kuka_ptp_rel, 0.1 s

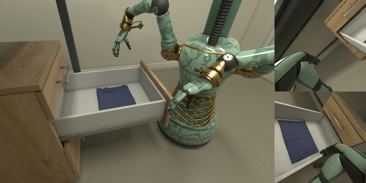R joints 155 8 -104 110 54 -75 -103, 141 -438 528, -19 8 -98, 92 -34 -20, 81, tips 12 -11 103, 18 88 105, 3 90 106. L joints 133 20 63 111 67 41 -99, 433 -32 513, 27 -16 -95, -82 48 -31, 81, tips 13 10 103, 18 -89 104, 3 -89 105. Torso joints 128. Camera 804 -10 820, -73 -36 -59, -47 88 4

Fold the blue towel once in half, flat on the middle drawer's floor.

END
